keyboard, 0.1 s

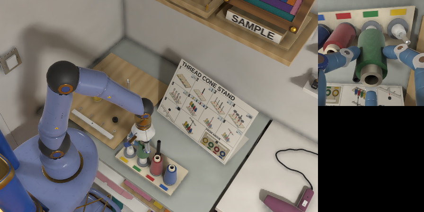R -12 1267 737, 0 100 0, -34 0 94, 39, tips 0 -26 146, 24 14 146, -25 14 146. Base. Camera 1439, 3 80 59, 100 -4 0

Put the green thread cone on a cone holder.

> f14 x15
